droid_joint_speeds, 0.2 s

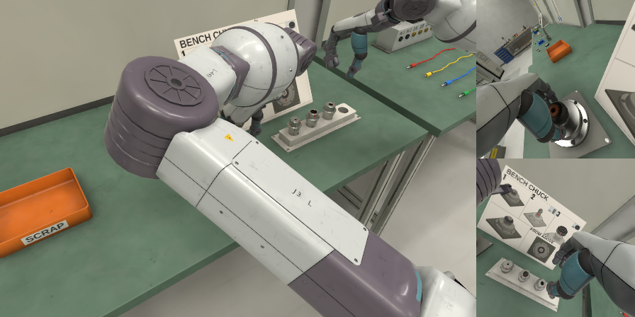R joints 134 40 -75 106 72 -86 54, 775 -68 211, 0 0 -100, 98 20 0, 45, tips 21 25 153, 30 91 155, 6 91 154. L joints 155 37 -119 103 98 -111 160, 711 251 93, 0 0 -100, 23 -97 0, 59, tips 22 -19 153, 30 -100 155, 4 -97 156. Torso joints 282. Camera 111 528 669, 66 -30 -69, -39 -92 3

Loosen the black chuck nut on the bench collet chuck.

[0.01, 0.00, 0.00, 0.01, 0.00, -0.01, 0.01, 0.62, 0.000, 0.000, 0.000, 0.000, 0.000, 0.000, 0.000, 0.000, 0.000, 0.11, 0.20, -0.01, 0.44, -0.64, 0.31, -1.01, 0.42, 0.000, 0.009, 0.000, -0.001, -0.008, 0.000, 0.005, -0.016, -0.005, 0.000]
